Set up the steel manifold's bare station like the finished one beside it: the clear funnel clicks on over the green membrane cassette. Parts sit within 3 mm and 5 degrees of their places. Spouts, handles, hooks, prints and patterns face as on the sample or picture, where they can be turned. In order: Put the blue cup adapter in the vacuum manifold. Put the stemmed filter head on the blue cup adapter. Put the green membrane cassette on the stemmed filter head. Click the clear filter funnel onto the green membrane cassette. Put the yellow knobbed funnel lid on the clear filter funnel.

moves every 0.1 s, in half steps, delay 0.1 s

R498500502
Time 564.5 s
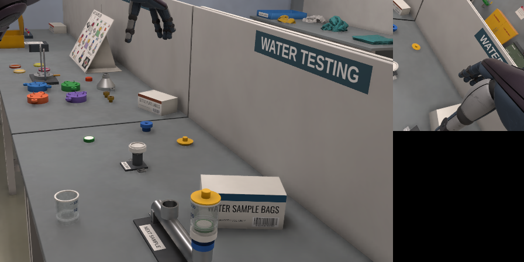C520 R479546517500600500567500574080t513490603i518589604m503590605r489590602l476588586e422522452

hold
Ri501500500r500491501l500498501
Rm501500500r500464495l502480506
Ri502500500m502500500r502447473l505455497
Rr502457456l506449473
Rl503468461
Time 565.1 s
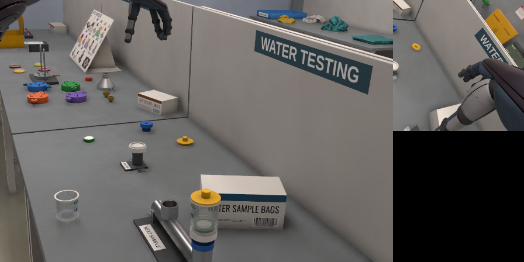C520 R479546517500600500567500574080t513490603i519589604m504590605r489553596l478565591e422522452

Rl502490471
Rl500500486
Rr500501496
Rr500500498l501500498 B504503495
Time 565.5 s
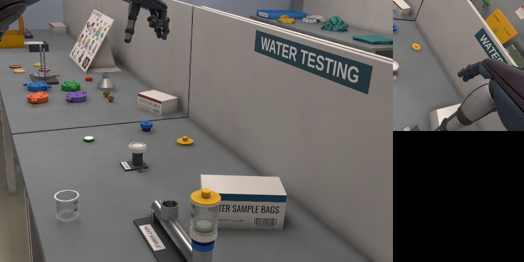C520 R479546517500600500567500574080t513489603i520589604m505590605r491533560l482532554e422522452

Rr500500498l500500499 B515510484
Rr500500498 B529518469
Rr500500499 B539524459
B542526457
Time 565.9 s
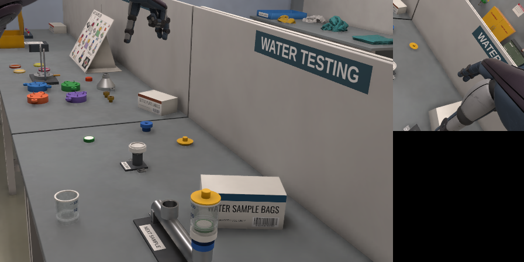C520 R479546516500600501569499572080t513489603i520589604m505590605r491533557l482532551e420522455

R503500508 B535522464
B523514476
B509505490
R494498486
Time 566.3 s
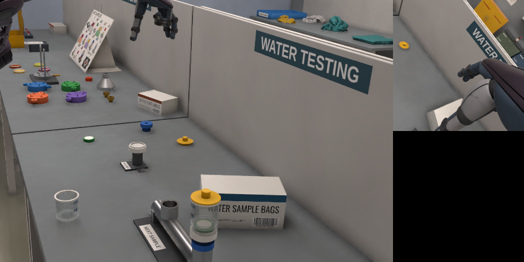C520 R483546522500600500577500564080t513489603i520589604m505590605r491533556l482532550e416522464

hold
hold
hold
hold
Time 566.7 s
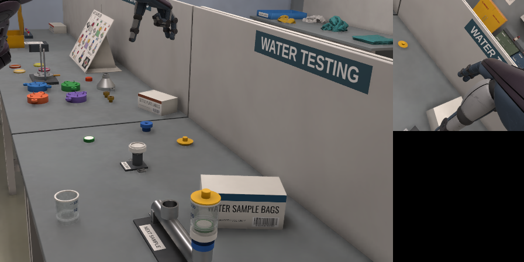C520 R482546519500600501577500563080t513489603i520589604m505590605r491533556l482532550e416522464

hold
hold
hold
hold
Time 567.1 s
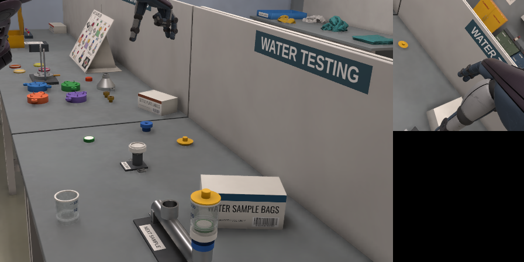C520 R482546520500600500577500563080t513489603i520589604m505590605r491533556l482532550e416522464

hold
R500500502
R506506500502502502500
R514516496506504504500
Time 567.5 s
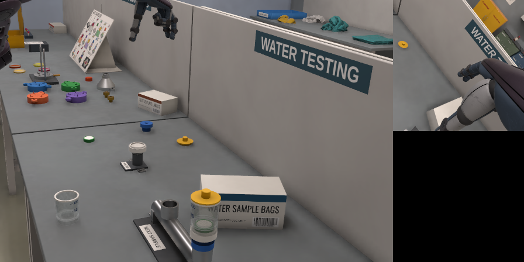C520 R482546520500600500577500563080t513489603i520589604m505590605r491533556l482532550e416522464

R522528494510506504500e520534490
R530540492512508506500e528550486
R538552494514510510500e536560488
R544566500516512512500e542568492
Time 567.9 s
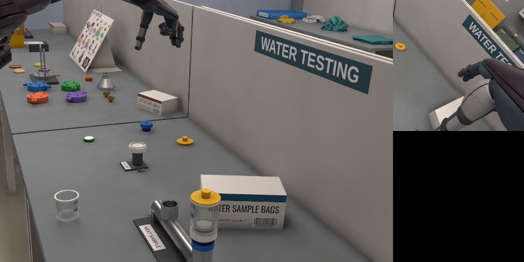C520 R486550519497600506579499561080t513489603i520589604m505590605r491533556l482532550e420528463

R548580510518512514500e548578498
R550592524518510516500e556586508
R550604540516508518500e562592520
R546612560514508520500e566594532
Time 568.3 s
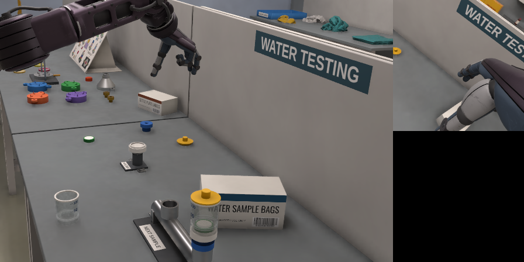C520 R495565520488598519584500554080t513489603i520589604m505590605r491533556l482532550e430544462

R541618584512506520500e568598550
R533618610510500520500e570592566
R519616632506496518500e567582582
R507606652502494514500e563576598
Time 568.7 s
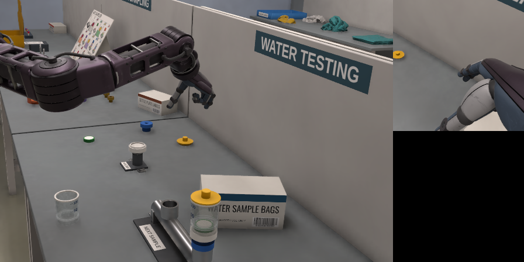C520 R505592537473592530586509551080t513489603i520589604m505590605r491533556l482532550e444564473

R493596668496490510500e559566614
R477582680494486506500e553548626
R463564686492484502500e543534634
R451548686490482496500e531526640
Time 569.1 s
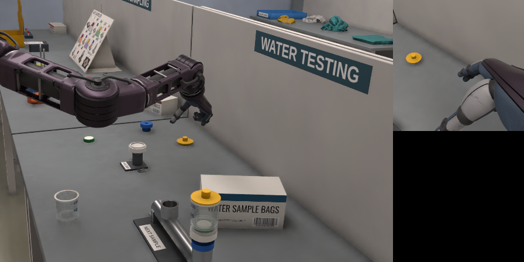C520 R504612571463589526580517557080t513489603i520589604m505590605r491533556l482532550e457578496

R441534680488480488500e519514640
R435520670488480484500e509498638
R429506660490480480500e499486632
R429496644490480476500e489480620
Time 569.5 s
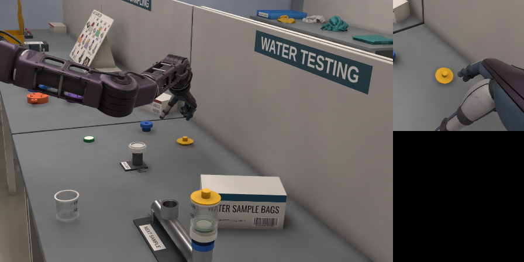C520 R493621608465593513572518567080t513489603i520589604m505590605r491533556l482532550e462581526

R429490630492482472500e483474614
R433484612494484472500e477474598
R437480596496484474500e475472586
R445480580496486476500e474474572
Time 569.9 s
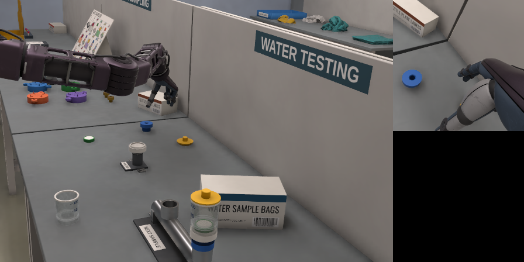C520 R479619636481598503566510575080t513489603i520589604m505590605r491533556l482532550e458576550

R454482566498490478500e474482560
R462484550500492482500e478486546
R470488534500494488500e484488532
R482490520500496492500e490492520
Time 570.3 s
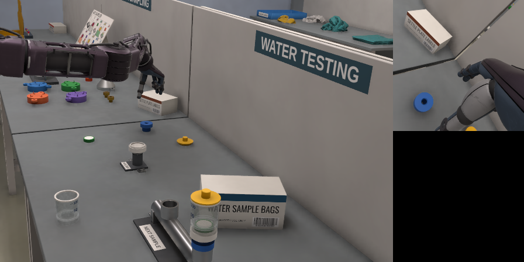C520 R470616650497600500560502580080t513489603i520589604m505590605r491533556l482532550e453571563

Re496498510
R496498502
hold
hold
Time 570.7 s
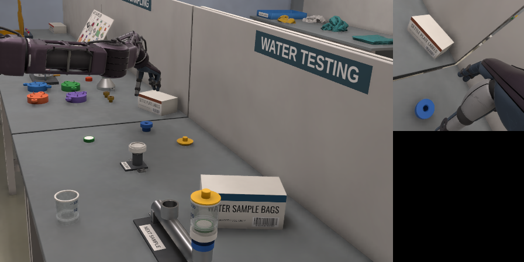C520 R468615653500600500559500581080t513489603i520589604m505590605r491533556l482532550e452570566

hold
hold
R496498500
hold
R496498500
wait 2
R496514500500506500500t500503501i500496501m500496500
R496530500500514500500t500512501i500487501m500488500
R498554502500530500500i500493501m500488500
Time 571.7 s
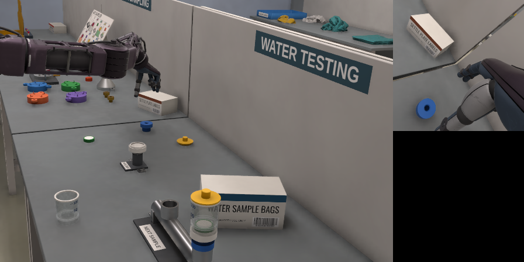C520 R468617653500600500561500579080t513491604i520586605m505587605r491533556l482532550e452571566

R498572504500542500500t500505500i500496500m500495500
R496572506500532500500t500503500i500497500m500497500
R496560504t500507501i500496500m500496500r500501499l501501499e482526518
R498540502500504498500t500503500m500498500l501500500
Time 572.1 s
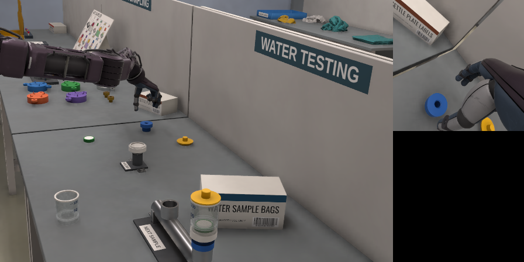C520 R468629653499600500577500564066t513500605i520579606m505578605r491533556l482532550e447578570

R498524500t500509500i500497500m500496500l501500499
R498510500t500498500i500501500m501500500l500500501
Rt500497500i500501500m500501500l500500501
Rl500500501
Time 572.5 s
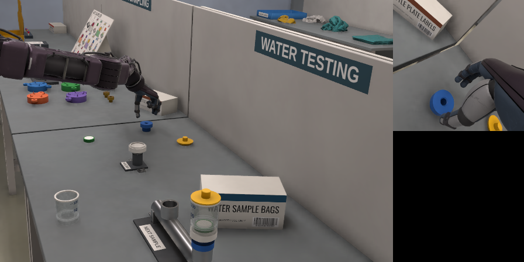C520 R468635654500600500578500563057t513506605i520576606m506575605r491534555l482533550e446580571

hold
R498502500t500502500i500497500m500495500l500500499
R498514500
R498528500i500496500m500495500
R498534500498500500500t500503500i500496500m500495500
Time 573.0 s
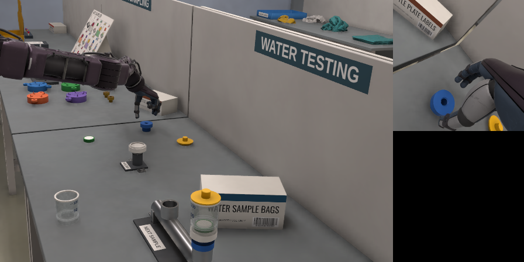C520 R468637654500600500578500563056t513504605i520574606m505572605r491534555l482533550e445581571

R498534502i500496500m500495500
R498526500i500496500m500495500
R498516500t500503500i500496500m500495500
Ri500496500m500495500
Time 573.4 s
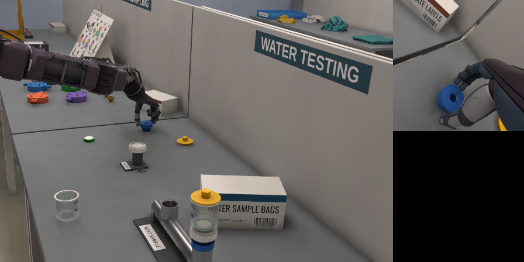C520 R468643654500600499578501563049t513507605i520569606m505567605r491534555l482533550e443585573

R496502500t500503500i500495500m500495500
Rt500503500i500495500m500495500
Rt500504500i500494500m500497500
Rt500499500i500494500m500500499
